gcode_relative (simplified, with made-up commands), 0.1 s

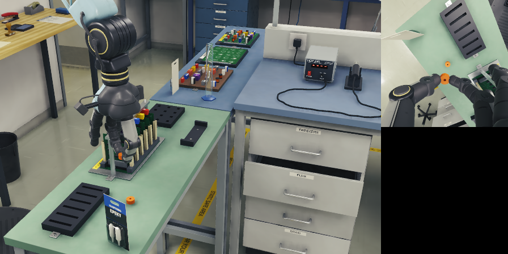R 448 -522 911, 1 -3 -100, -24 97 -3, 15, tips 0 -19 175, 30 97 175, 0 18 177, -30 98 175. Camera 258 -1472 1470, 32 83 -46, 93 -36 0

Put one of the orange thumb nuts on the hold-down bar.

G91 G1 X0.1 Y25.2 Z5.3 A0.1 B-0.2 C4.7 S0.5
